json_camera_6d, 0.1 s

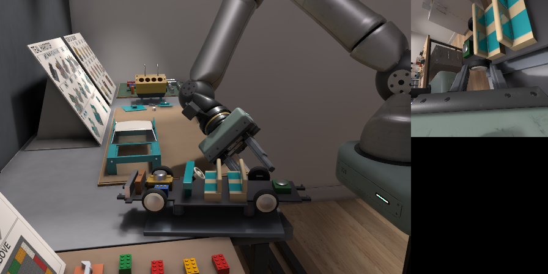R 94 67 676, 51 69 -52, -70 68 21, 40. Base. Camera 323, 0 -95 -30
{"arm": {"position": [0.094, 0.067, 0.676], "rotation": [-0.501, -0.256, -0.826, -0.701, 0.680, 0.214], "gripper": 0.040}, "base": [0.000, 0.000, 0.000]}

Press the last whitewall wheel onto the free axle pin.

{"arm": {"position": [0.094, 0.067, 0.676], "rotation": [-0.500, -0.258, -0.827, -0.702, 0.680, 0.213], "gripper": 0.073}, "base": [0.000, 0.000, 0.000]}
